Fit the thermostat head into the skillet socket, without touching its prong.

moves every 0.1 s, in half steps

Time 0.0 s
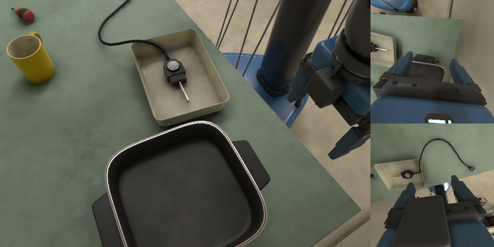C559 R465591410500600500461500592094e511555471 L548598308500600500539500408094e571562381

L500500500500500500496
L488504508500508500500
L470514521500522500489
L450524535500538500500
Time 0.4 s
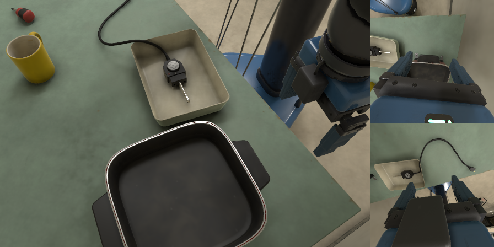C559 R465591410500600500461500592094e511555471 L544600311500600500528500404087e571562383

L434532547500552500481
L423536552500558500500
L421538553500558500493
L423538552501558502500
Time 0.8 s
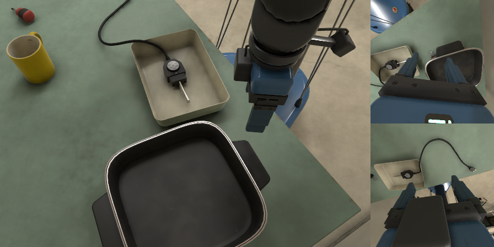C559 R465591410500600500461500592094e511555471 L527608322501600500484500401068e568564388

L423536552501560502493
L423538552501560502500
L423538552501558502493
L421536553500558500500
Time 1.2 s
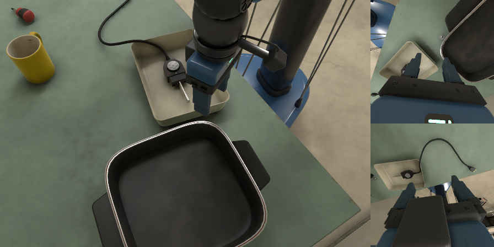C559 R465591410500600500461500592094e511555471 L512616332500600500446501416054e565564391

L421536553498558501492
L421536553499560503500
L423536552501560502496
L431532546501552502500
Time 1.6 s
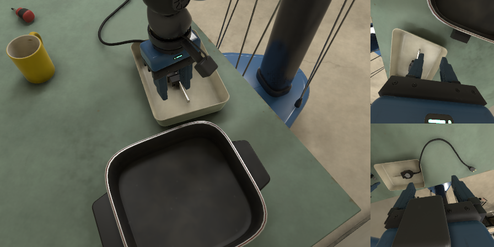C559 R465591410500600500461500592094e511555471 L492625346501600500412500453042e558562392

L446524535501540502500
L466514521501524502500
hold
hold
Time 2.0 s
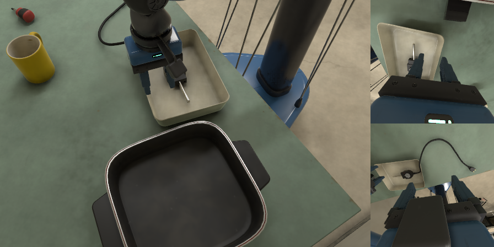C559 R465591410500600500461500592094e511555471 L486628349500600500406500467042e553561391

L503498501500500500500
hold
L497502504
L488510512
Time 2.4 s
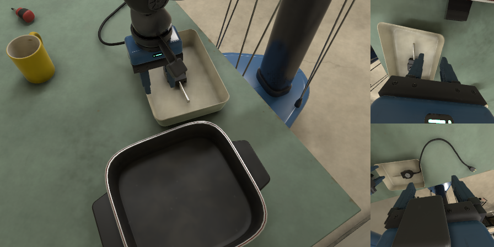C559 R465591410500600500461500592094e511555471 L485629350500600500405500467042e553561391

L479520526
L468530540
L464538546
L472544535
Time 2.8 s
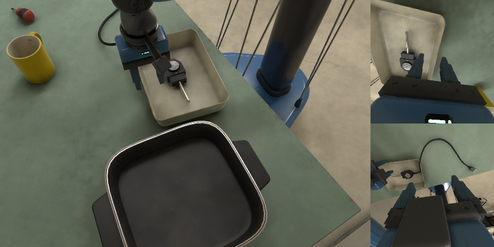C559 R465591410500600500461500592094e511555471 L478636359500600500405500467042e549560392

L485544520
L501538511
L510526506
L519514507
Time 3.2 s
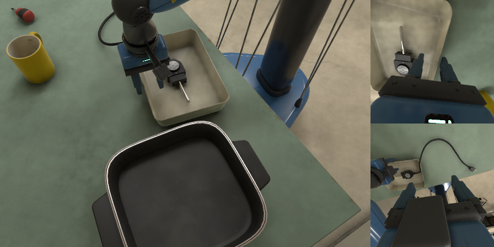C559 R465591410500600500461500592094e511555471 L479644361500600500405500467042e547559393

L523504507
L524500509
L524500509
L524500509
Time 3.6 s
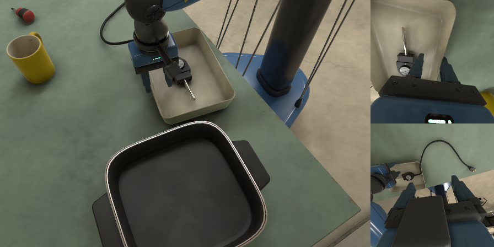C559 R465591410500600500461500592094e511555471 L483644362500600500406500467042e552561395

L521500508
L519500507
L513500505
L508500503
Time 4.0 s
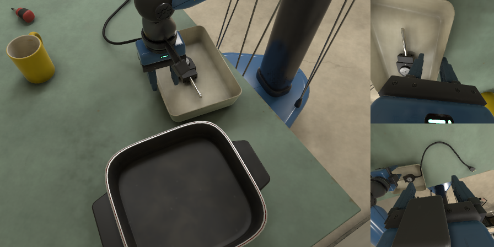C559 R465591410500600500461500592094e511555471 L487644364500600500406500467042e557563397

hold
hold
L500498500
L497488499
L495476498500502500503
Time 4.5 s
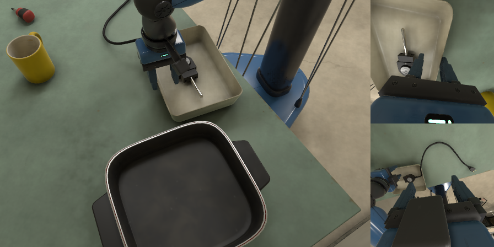C559 R465591410500600500461500592094e511555471 L487642364500600500405500467042e557563397

L495464503500500500500
L501462511500498500515
L518474529500496500500
L538492546500494500515
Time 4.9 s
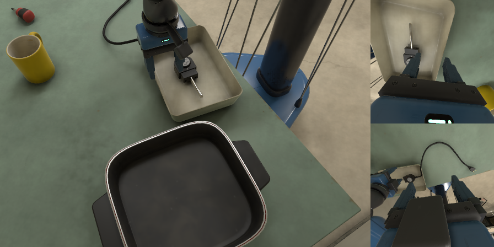C559 R465591410500600500461500592094e511555471 L488636367500600500406500466057e560564399

L548500555500492500500
L548500555500492500507
L537500545500494500500
L526500532502496499500
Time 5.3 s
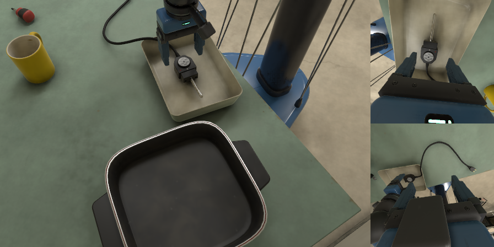C559 R465591410500600500461500592094e511555471 L498636379500600499408500461076e572566405

L515500517
L504502505500498500500
hold
hold
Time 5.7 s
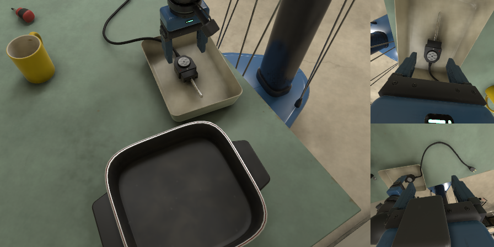C559 R465591410500600500461500592094e511555471 L499636380500600500409500460076e575566406

L500510500
L499524503
L498534501
L498540501
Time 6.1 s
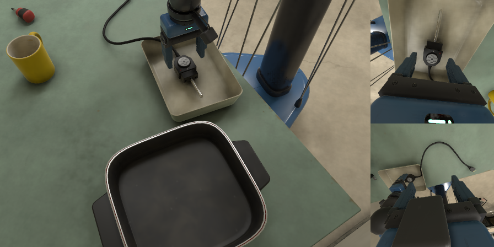C559 R465591410500600500461500592094e511555471 L499641380500600500409500460076e573566405

L500540500
L501534502
L500524500
L500516500
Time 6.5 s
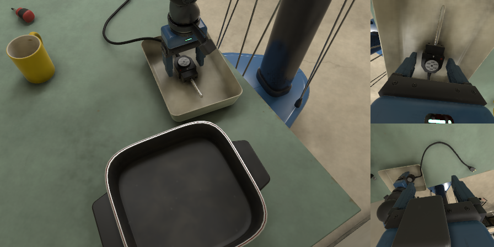C559 R465591410500600500461500592094e511555471 L499649380500600500409500460076e571566405

L500508500
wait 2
L501500502500500500460
L501500502500500500460
L500500500500500500460
hold
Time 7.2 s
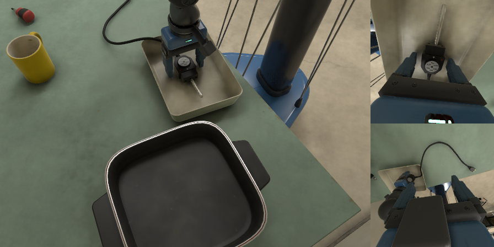C559 R465591410500600500461500592094e511555471 L499650381500600500409500460073e571566405

L500498500500500500460
L500498500500500500460
L500500500500500500490
L500500500500500500490
L500500500500500500490
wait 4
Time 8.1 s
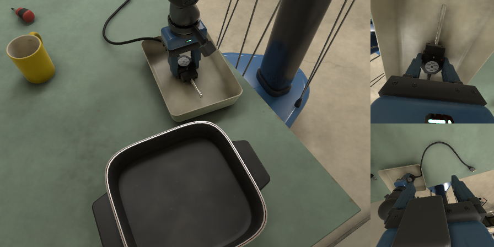C559 R465591410500600500461500592094e511555471 L499650381500600500409500460049e571566405

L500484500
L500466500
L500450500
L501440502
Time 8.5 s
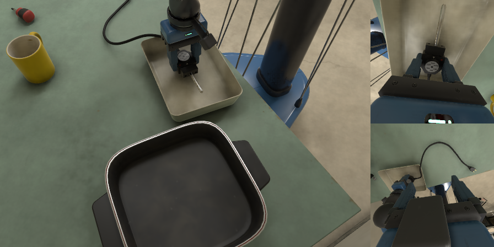C559 R465591410500600500461500592094e511555471 L499645380500600500409500460049e573566405

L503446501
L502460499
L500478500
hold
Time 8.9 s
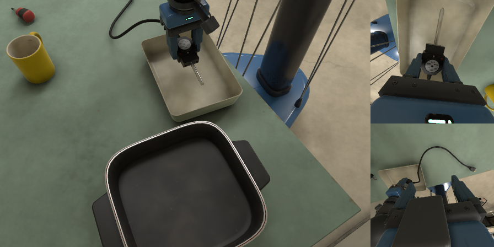C559 R465591410500600500461500592094e511555471 L499634381500600500409500460049e575566406

hold
L485498483
L470498465497500499500
L458498449494500496500
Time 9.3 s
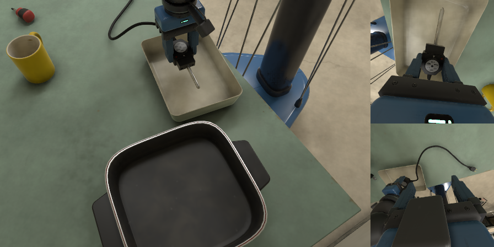C559 R465591410500600500461500592094e511555471 L496634377501600499409500460049e570566404

L448498438492500497500
L443498432490500498500
L445498431490500498500
L446496433490500498500
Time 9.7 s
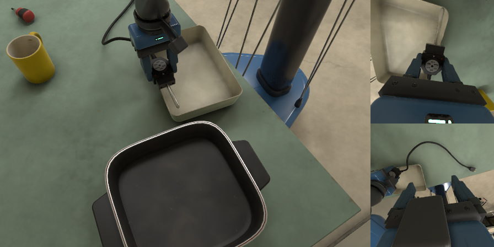C559 R465591410500600500461500592094e511555471 L484634362503600493408500460049e555562397

L447496434492500497500
L455496446492500497500
L468496460
L483498479
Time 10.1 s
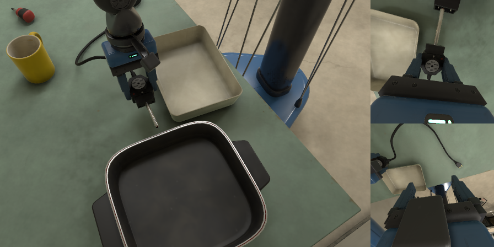C559 R465591410500600500461500592094e511555471 L474634350505599488408500460049e542556390

L495496494498500501500
hold
L502498504
hold
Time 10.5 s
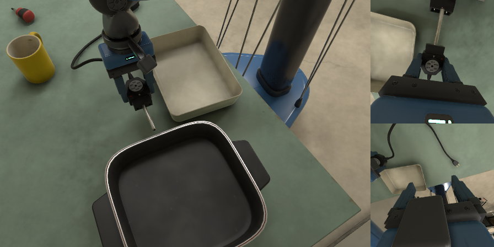C559 R465591410500600500461500592094e511555471 L474634349505599487408499460049e541556389

hold
hold
L498512501
L499524503
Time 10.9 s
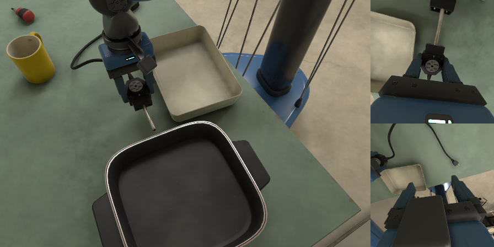C559 R465591410500600500461500592094e511555471 L474635349505599487408500460049e540555389

L497528504
L499528503
L503522496
L504512489
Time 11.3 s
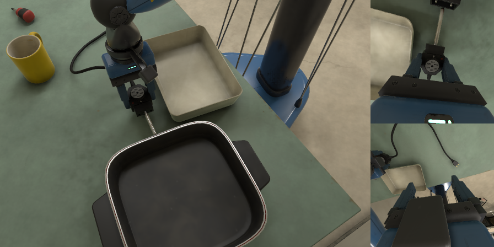C559 R465591410500600500461500592094e511555471 L473641350505599487408500460049e538554388

L507504486
L508500485
L507498486
L505498487
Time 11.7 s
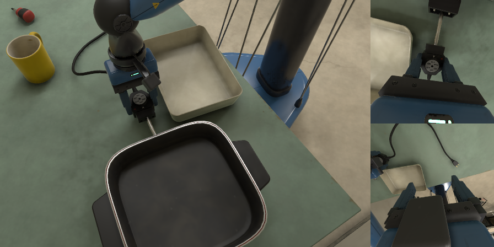C559 R465591410500600500461500592094e511555471 L475642346505599487408500460049e538554387

L507500486497500499500
L507498486
L504498494500500500500
hold
